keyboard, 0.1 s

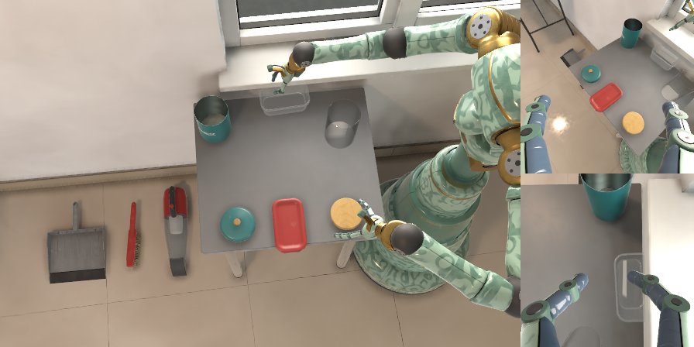R -12 1590 846, -47 88 -7, -15 0 99, 30, tips 0 -21 96, 0 20 97. L 159 1354 374, -60 66 45, 59 0 80, 83, tips 0 50 96, 0 -49 97. Camera 1839, -3 94 34, 100 3 0

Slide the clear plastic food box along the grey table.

R> f8 x1 L> f9
